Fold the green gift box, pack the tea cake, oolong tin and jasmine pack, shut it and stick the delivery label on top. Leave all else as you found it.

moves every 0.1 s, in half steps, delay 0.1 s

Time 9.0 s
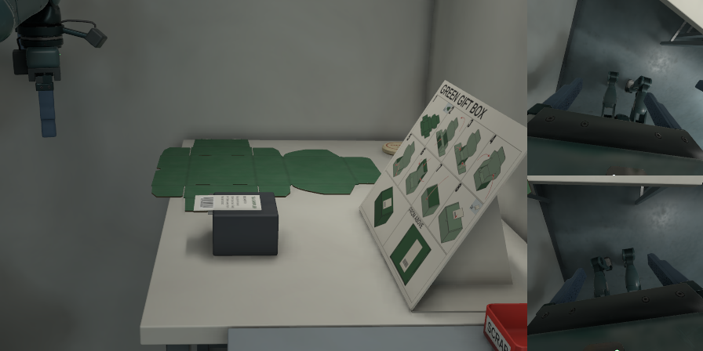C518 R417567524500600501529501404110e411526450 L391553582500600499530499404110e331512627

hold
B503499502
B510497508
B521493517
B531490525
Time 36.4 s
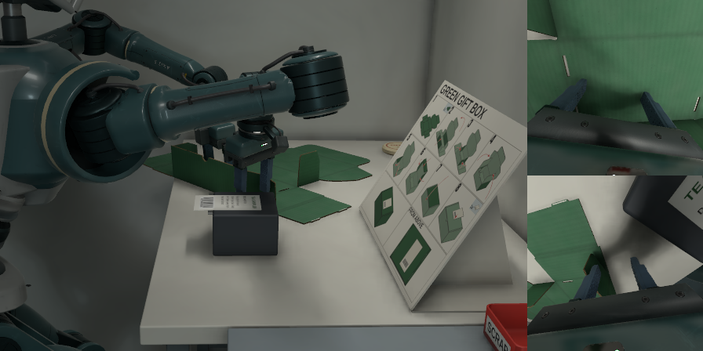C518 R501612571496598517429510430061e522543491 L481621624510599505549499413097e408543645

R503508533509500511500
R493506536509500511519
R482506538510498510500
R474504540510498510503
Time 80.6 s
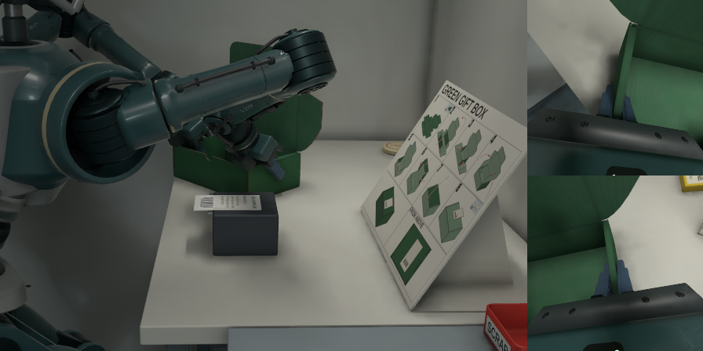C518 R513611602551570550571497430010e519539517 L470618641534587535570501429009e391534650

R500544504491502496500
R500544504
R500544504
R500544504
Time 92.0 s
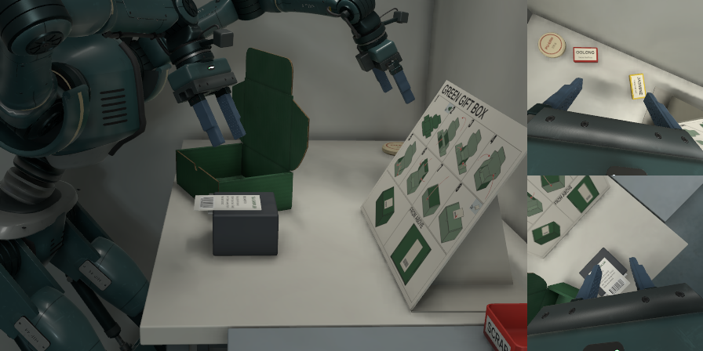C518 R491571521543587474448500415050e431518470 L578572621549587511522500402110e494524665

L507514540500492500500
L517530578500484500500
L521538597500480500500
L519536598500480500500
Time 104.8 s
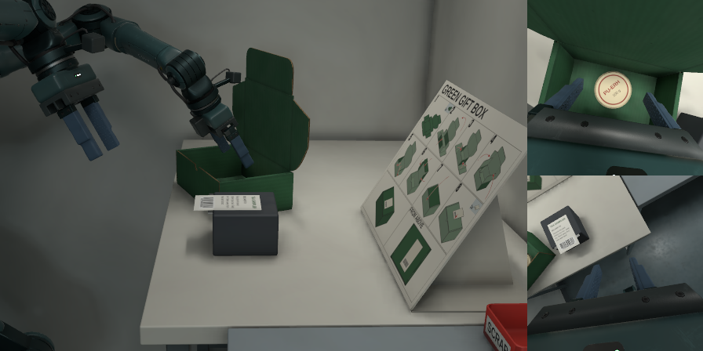C518 R445571501549587489478500402050e405518433 L490597598545586523545500411107e410537636

L464462562502494499500
L454480581502490499500e446482559
L449492592502490499500
L450492593502490499500
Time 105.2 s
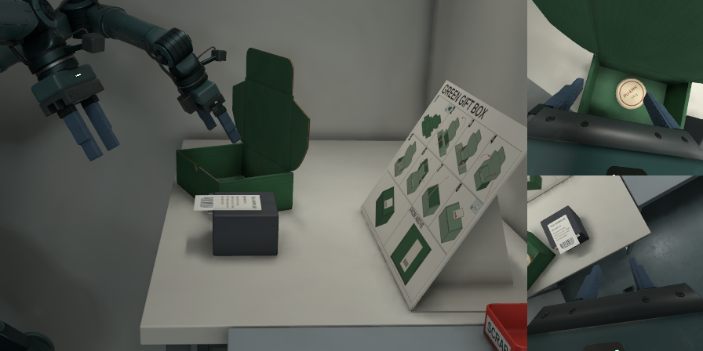C518 R445571501549587489478500402050e405518433 L481591614545586526550500413107e399534648

L448494594500490500500
L448494594500490500500
L448494594502490499500
L452492594502490499500
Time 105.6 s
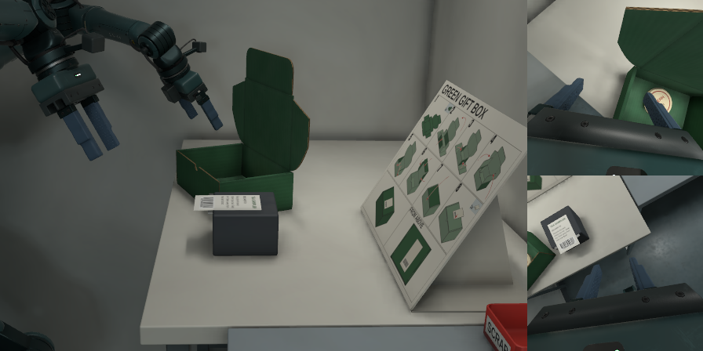C518 R445571501549587489478500402050e405518433 L470590635543585530556500417107e384537661

L460492592502490499500
L472490592502490499503e442512528
L490490591502490499500
L509488589502488499500
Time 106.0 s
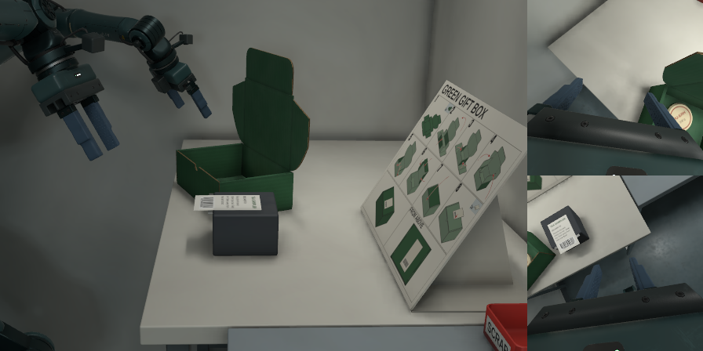C518 R445571501549587489478500402050e405518433 L464587655542584534562500421110e372540667

L529488587502486499500
L544486585502484496500
L554484587502484496500
L561482587502486496500
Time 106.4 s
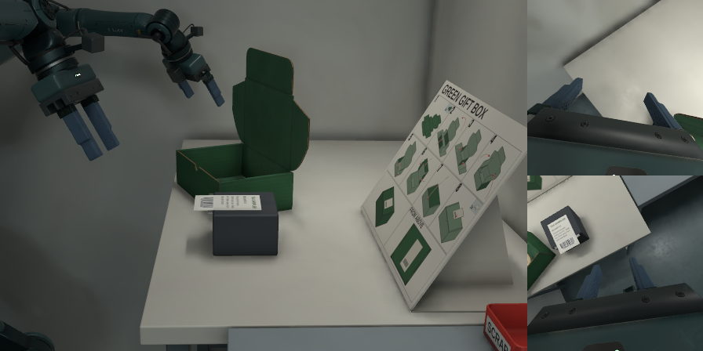C518 R445571501549587489478500402050e405518433 L472585674539583539570500429110e376540666

L565482585503486498500
L561484578503486498500
L538490547
L516496516501498497500
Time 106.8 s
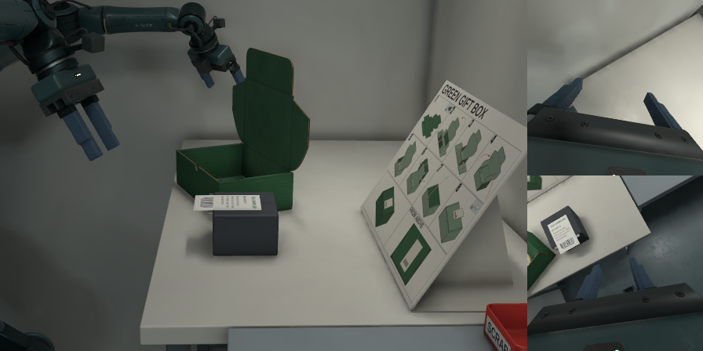C518 R445571501549587489478500402050e405518433 L483582690536582544576501435110e388540659

hold
hold
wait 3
L503500501
hold
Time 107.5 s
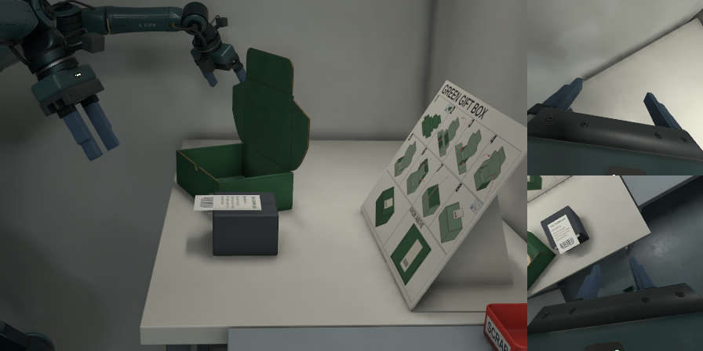C518 R445571501549587489478500402050e405518433 L484582690537582544576500435110e389540659

hold
hold
hold
B502502498
B504506494
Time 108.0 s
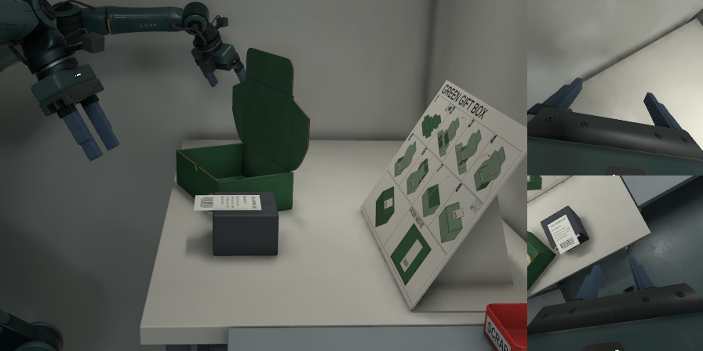C518 R445571501549587489478500402050e405518433 L485581690537582544576500435110e389540659

B507511488
B510515484
B513518480
B515521476
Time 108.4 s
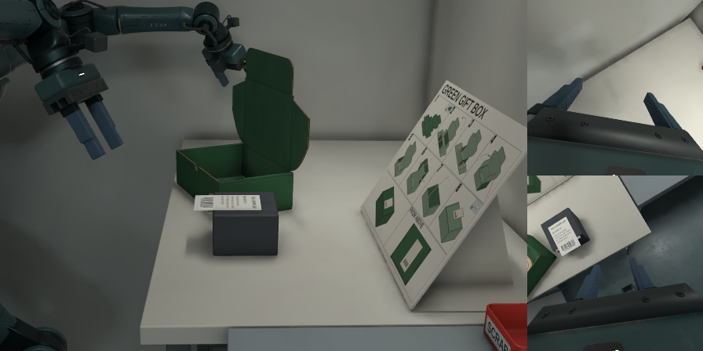C518 R447571503548587487474500404050e403518437 L495582690539582542573500432110e398540663

B517525472
L500500500 B519528468
B521531466
B523533464
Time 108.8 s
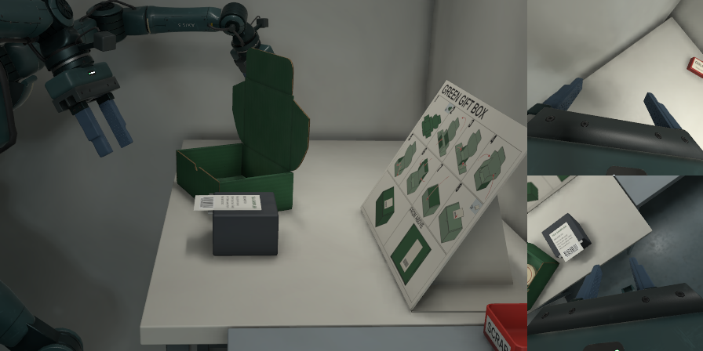C518 R450571506547587482465500406050e400518445 L515582688543582538566500425110e416540670

B524535461
B525536459
B526536459
B527537458
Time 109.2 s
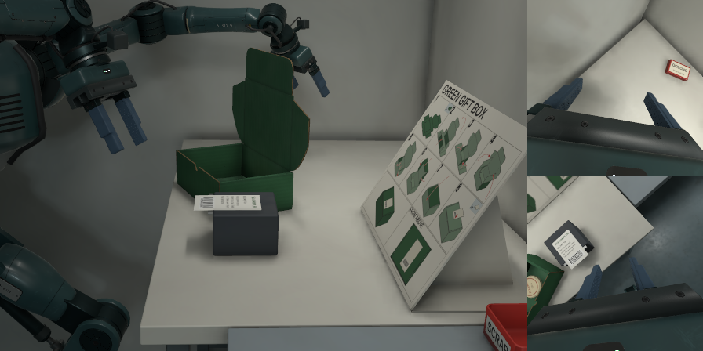C518 R454571510544587477454500411050e398518455 L541581682547582532557500418110e441540677

B526537459
B526537459
B525536460
B524534461
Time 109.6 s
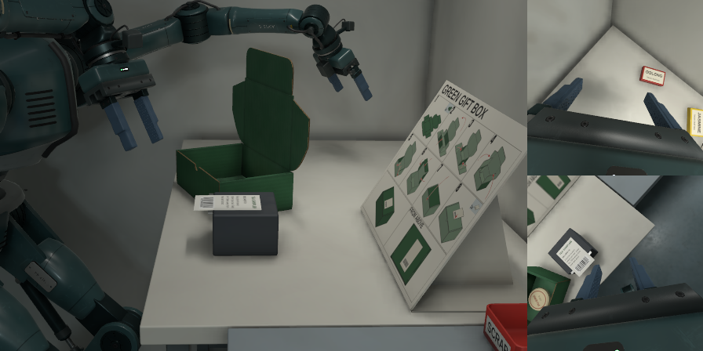C518 R460571514541587472443500418050e397518466 L567582674551582526546500411110e467540681

B523532463
B522530466
B519527469
B517524473
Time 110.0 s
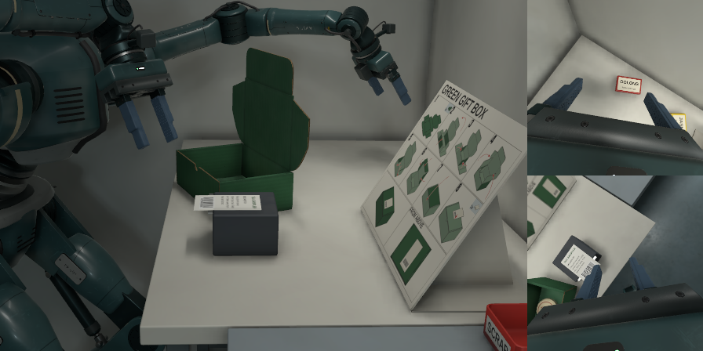C518 R464571516538587467435500424050e396518475 L588582664553582521537500407110e489540681

B514521477
B512518481
B509514484
B506510489
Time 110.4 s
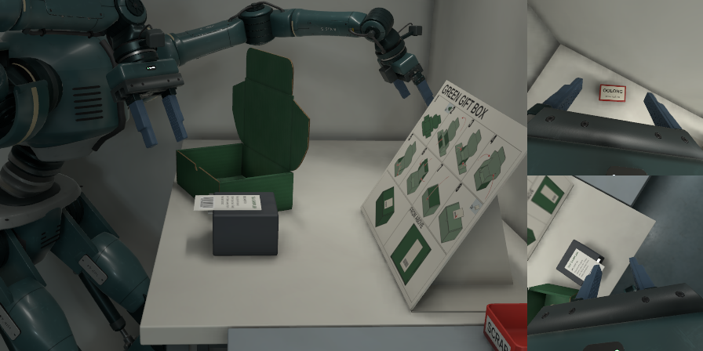C518 R467571517536587465430500428050e397518480 L599582657554582518531500405110e502540680

B503505494
hold
hold
hold
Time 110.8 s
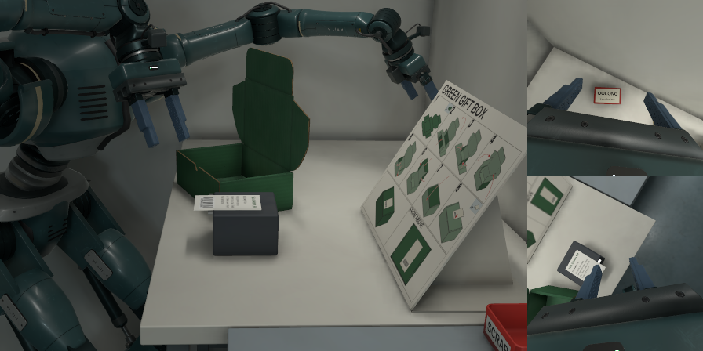C518 R467571517535587465429500429050e397518481 L601582655555582517530500405110e504540680

hold
L494542501500490500500
L487584501500482500500
L487602501500480500500
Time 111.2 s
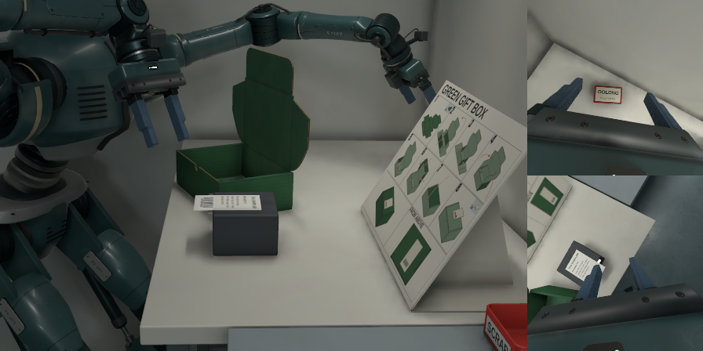C518 R467571517535587465429500429050e397518481 L600590656553582521536500407110e504543681

L491596500500482500500
L496586500500490500500
L500578500500496500500
L504566502
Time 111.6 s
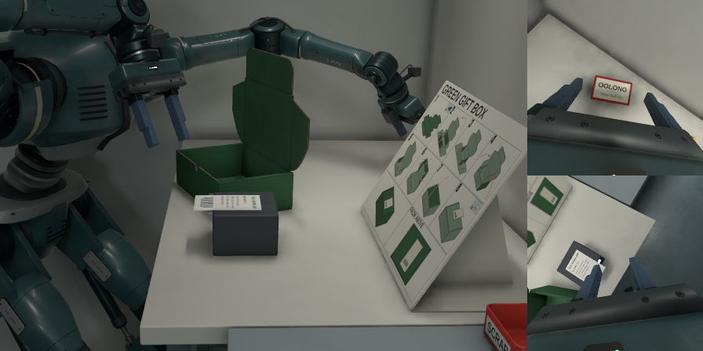C518 R467571517535587465429500429050e397518481 L599609656551582525544500410110e506550679

L506554503500500500497
L509542504
L509530504
L506516503
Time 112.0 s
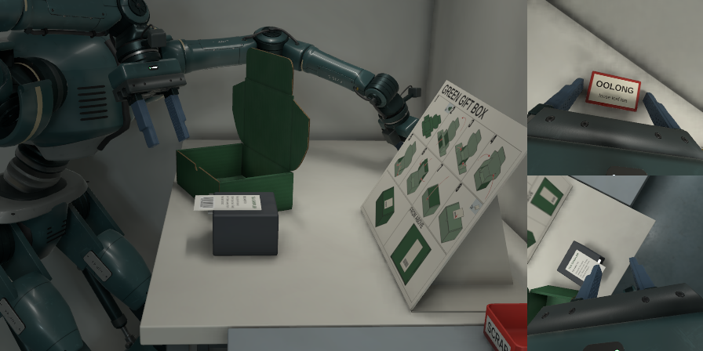C518 R467571517535587465429500429050e397518481 L600619657551582525544500410107e508554677

hold
L500500500
L500500500500500500496
hold
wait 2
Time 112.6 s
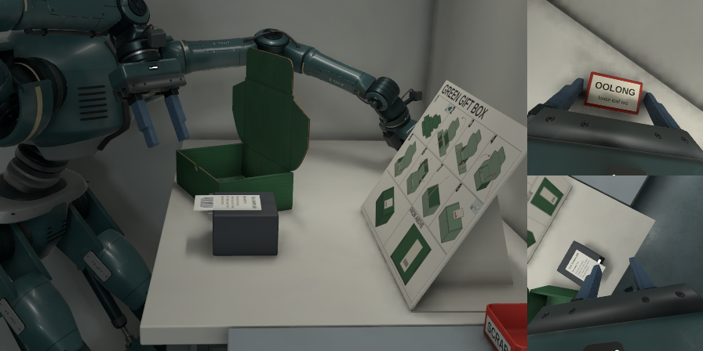C518 R467571517535587465429500429050e397518481 L601620657551582525544500410107e508555677

hold
L500500500500500500496
hold
L500500500500500500496
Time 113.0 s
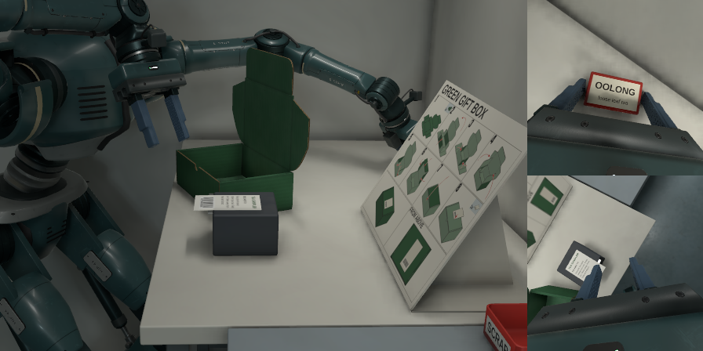C518 R467571517535587465429500429050e397518481 L601620657551582525544500410099e508555677

hold
L500500500500500500496
hold
L500500500500500500496
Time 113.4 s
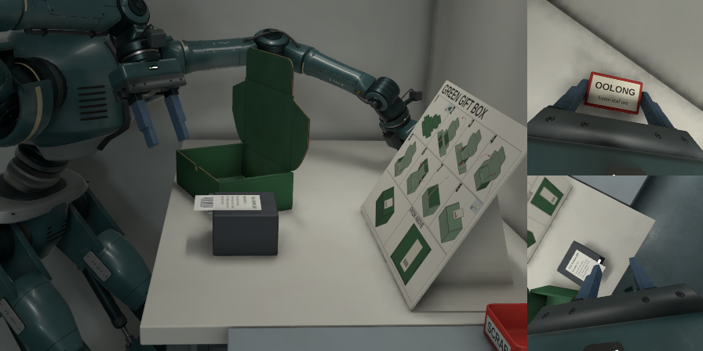C518 R467571517535587465429500429050e397518481 L601620657551582525544500410090e508555677

hold
L500500500500500500496
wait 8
L498500501
hold
hold
hold
L500472500
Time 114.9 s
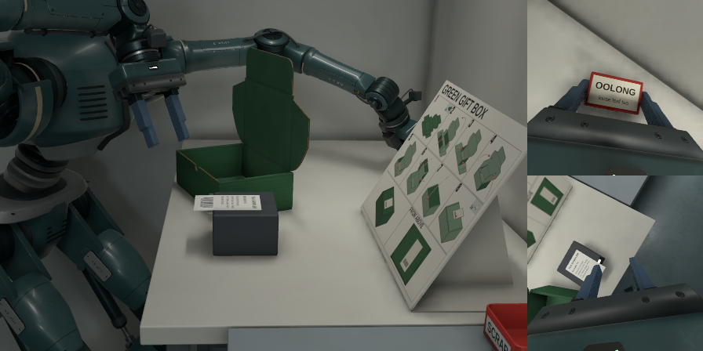C518 R467571517535587465429500429050e397518481 L600620657551582525544500410090e508555677

L500442500
L500428496500504500500
L502432492500510500500
L506434487500518500500e492470507
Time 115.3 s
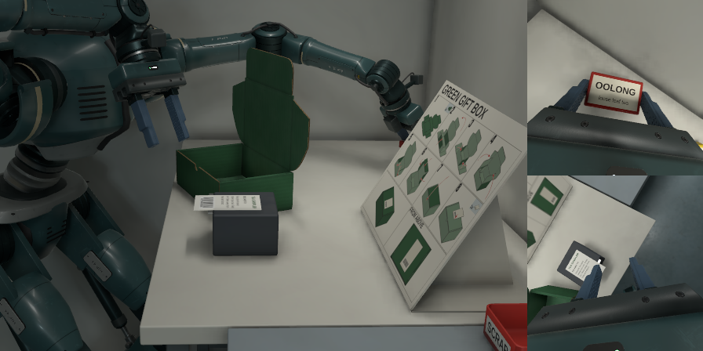C518 R467571517535587465429500429050e397518481 L601607656552582523541500409090e506550679

L508436482500526500500
L509436479500530500500
L510436478500532500500
L510436478500532500500
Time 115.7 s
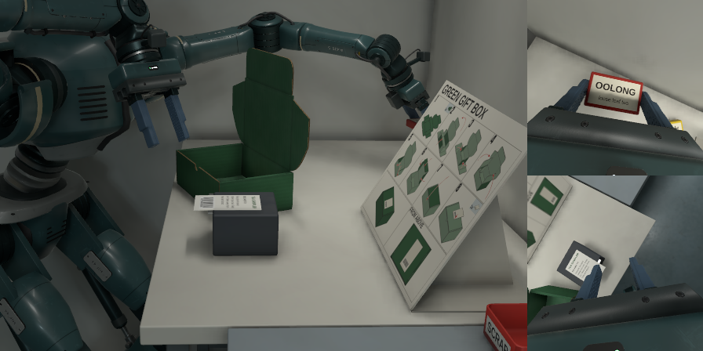C518 R467571517535587465429500429050e397518481 L602593652556582512521500402090e505545680

L509440476500528500500
L505462485500518500500
hold
hold
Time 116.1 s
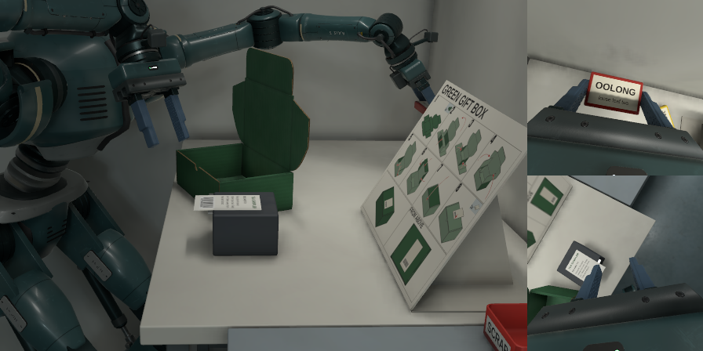C518 R467571517535587465429500429050e397518481 L604584649557582504507500400090e505543680

L500500500
hold
B498498502
B496494507
B493489512
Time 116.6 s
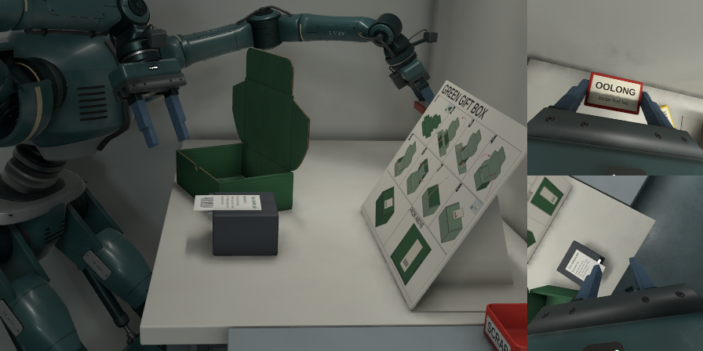C518 R467571517536587465430500429050e397518480 L602584650557582504508500400090e503543680

B491485517
B488481521
B486477525
B483474530
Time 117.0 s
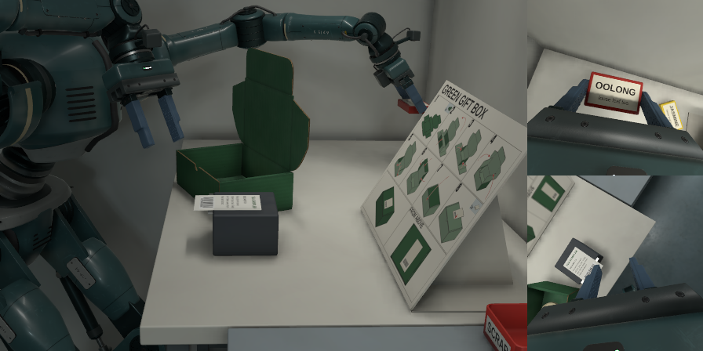C518 R465571516538587467434500424050e397518475 L591584657557582508514500401090e490543681

B482471533
B480468536
B479465539
B478464541
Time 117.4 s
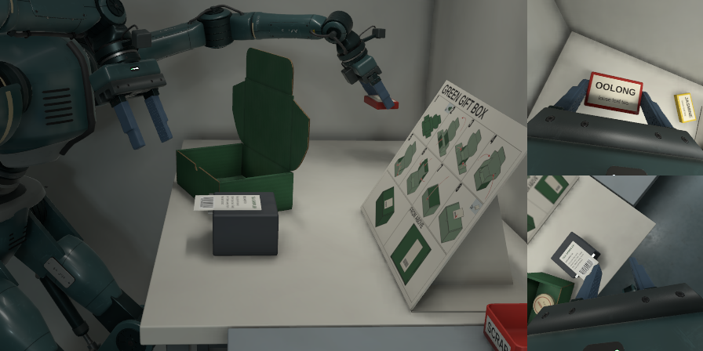C518 R460571514541587472443500418050e397518466 L571584668556582514524500403090e468543681

B477463542
B476461543
B476461544
B477461543
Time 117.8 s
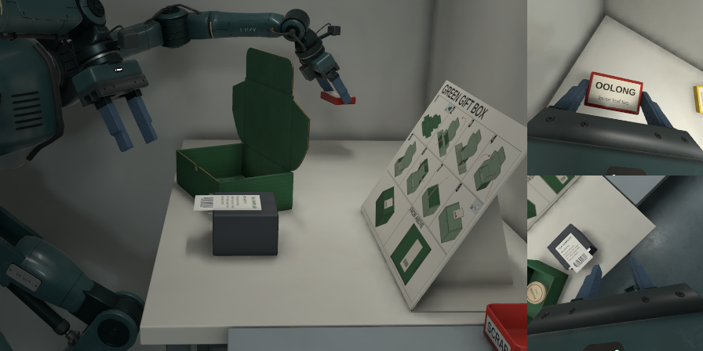C518 R455571511544587477454500411050e399518456 L545584679553582521537500407090e441543678

B477462543
B477463542
B478465540
B479466537
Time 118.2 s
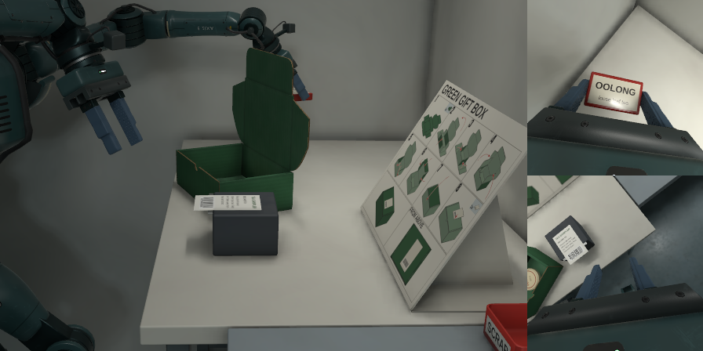C518 R451571508547587483466500406050e402518446 L519584686550582528548500412090e416543672

B481469534
B483472532
B485476528
B487479524
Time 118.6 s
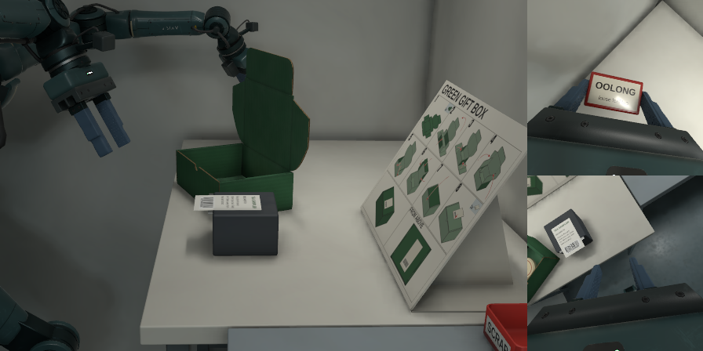C518 R448571505548587488475500403050e405518439 L498584688547582532557500418090e397543665

B489483519
B492487514
B494492510
B497496505
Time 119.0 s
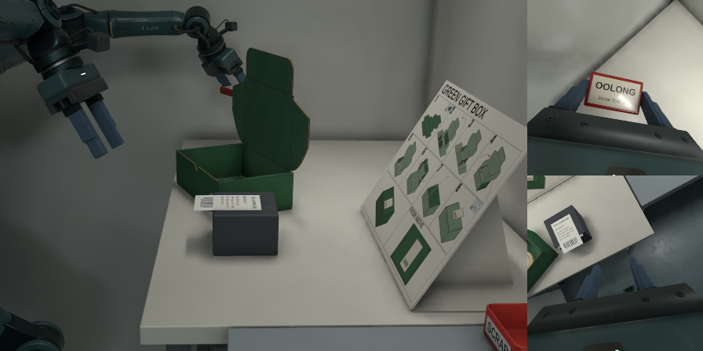C518 R446571504549587490480500402050e407518435 L488584689546582535560500420090e388543660

hold
hold
hold
hold
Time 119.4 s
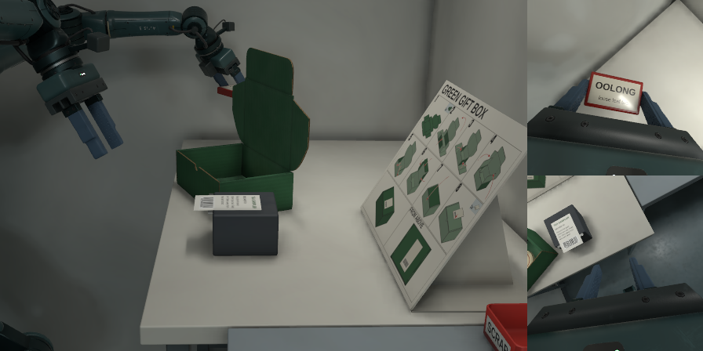C518 R446571504549587490480500402050e407518435 L488584689546582535561500420090e388543660

L470504467500504500500
L441508432500506500500
L426508418500508500500
L427510417498508501500
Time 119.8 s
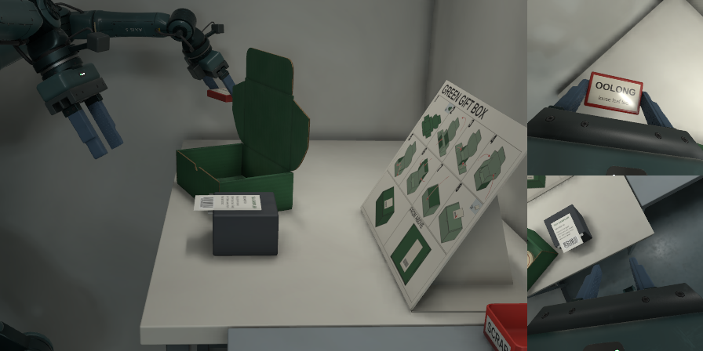C518 R446571504549587490480500402050e407518435 L478585678547582533557500418090e377543666

L435510418498508501500
L441510416500508500500
L455508413500508500500
L471508413498508501500
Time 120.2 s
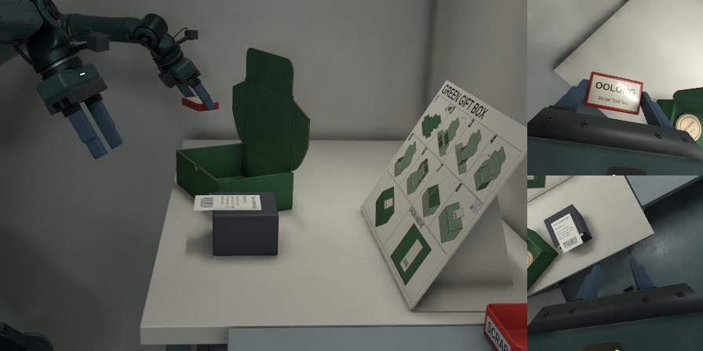C518 R446571504549587490480500402050e407518435 L465587660550581530552500415090e368544670

L493508412499506503500e525482488
L513508410501504502500e547474478
L533506408500504500500e565474468
L546508407500504500500e574478460
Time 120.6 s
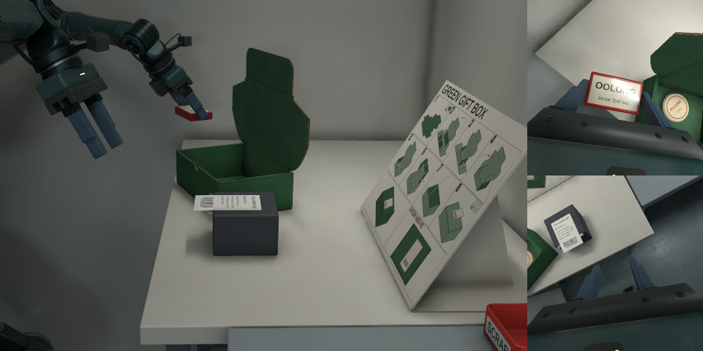C518 R446571504549587490480500402050e407518435 L467589640550582528549500413090e377540666

L551506408500504500500e580480450
L552506406500504500500e577482445
L552506406499504498500e575486439
L552506406499504498500
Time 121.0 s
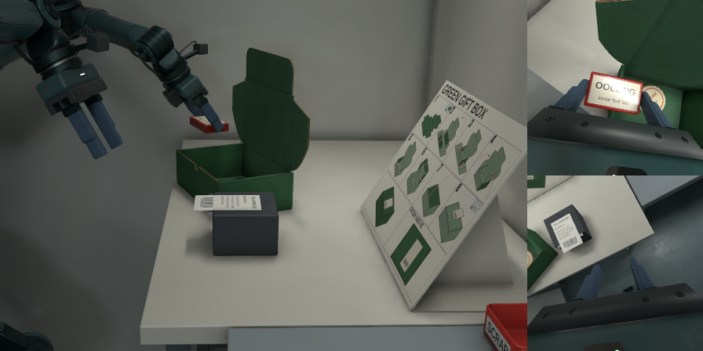C518 R446571504549587490480500402050e407518435 L478591620550582527547500412090e394536653

L552506406500504500500
L551508411500504500500
L543522427500504500500
L535536448
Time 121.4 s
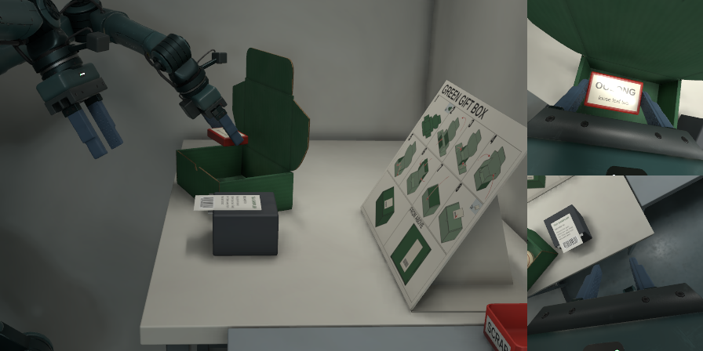C518 R446571504549587490480500402050e407518435 L489594601551582526545500411090e407537639

L525554474501502497500
L517566493
L510566501
L505554504
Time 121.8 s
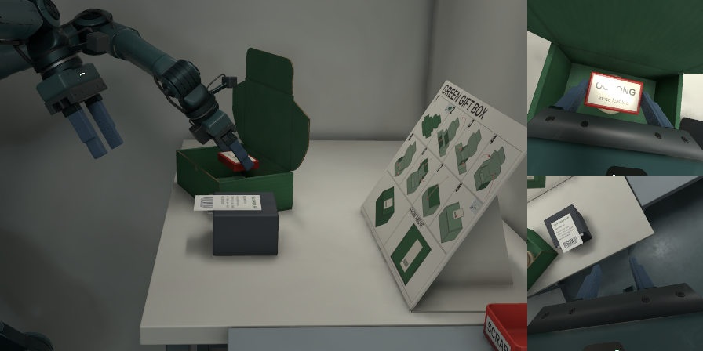C518 R446571504549587490480500402050e407518435 L493607598552582526544500410090e412543635

L501542502
L500532500
L500518500
L500506500500500500518
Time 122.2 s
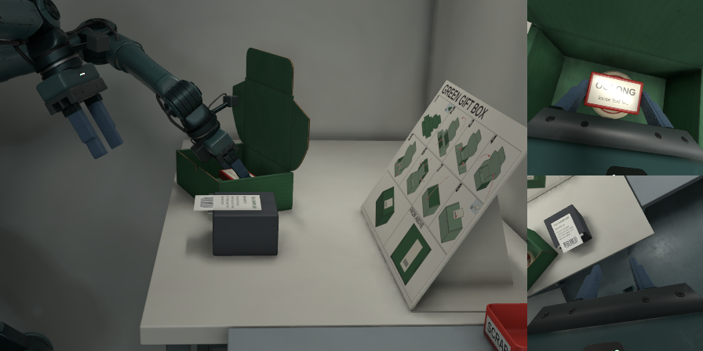C518 R446571504549587490480500402050e407518435 L493614598552582526544500410090e413547634

hold
hold
hold
hold
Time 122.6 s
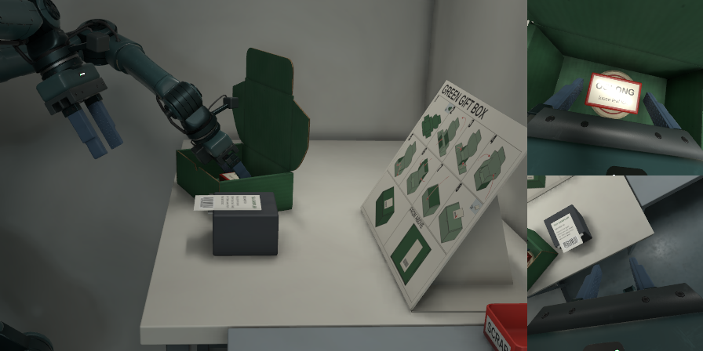C518 R446571504549587490480500402050e407518435 L493614598552582526544500410108e413547634

hold
L496458498
L492418498
L487404501
L484414512e477456516
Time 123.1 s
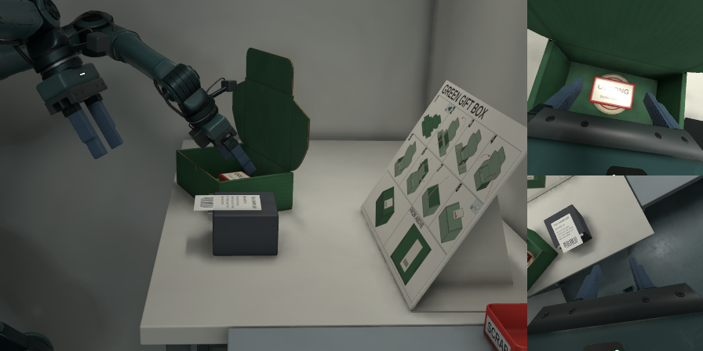C518 R446571504549587490480500402050e407518435 L492600598552582525544500410108e411540636

L474432535e465460531
L463448560
L455462579500498500500
L453468587
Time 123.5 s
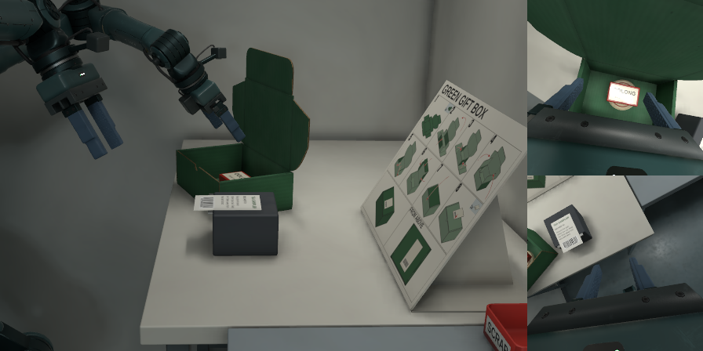C518 R446571504549587490480500402050e407518435 L484587609552581526544500410108e401534646

L452472590
L451472592498498501500
L451472592
L451470592500498500500
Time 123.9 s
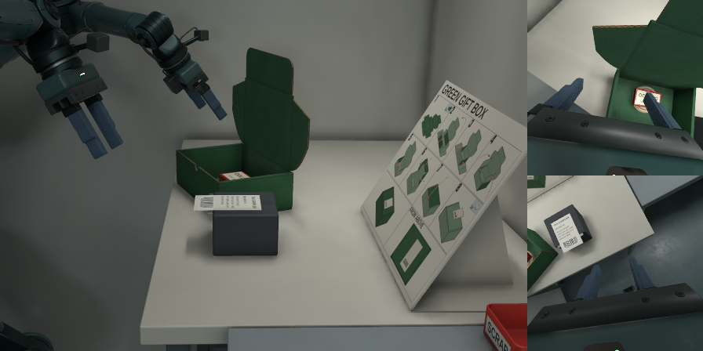C518 R446571504549587490480500402050e407518435 L474581629552582525545499411108e385536660

L451470592
L453470591e427514537
L462472586501498502500e437510527
L475474581
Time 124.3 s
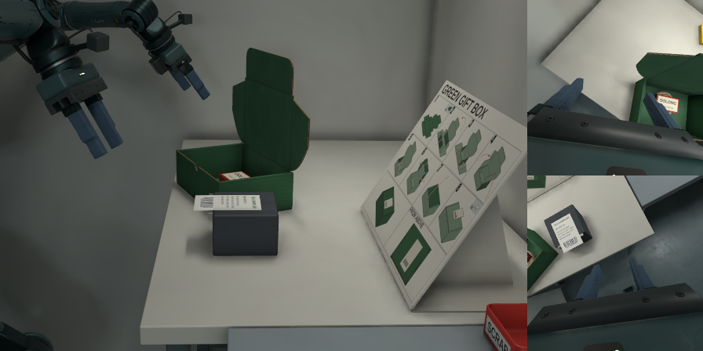C518 R446571504549587490480500402050e407518435 L464574649552581526546499411108e369539668

L499472579500496500500
L527470572
L559470559502496499500
L583474545502496499500
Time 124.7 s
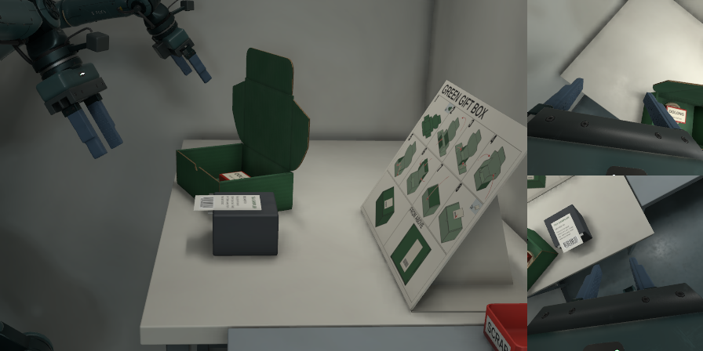C518 R446571504549587490480500402050e407518435 L469568664551581527548500412108e370539668

L596480528502496499500
L604488512
L607492499
L602496490
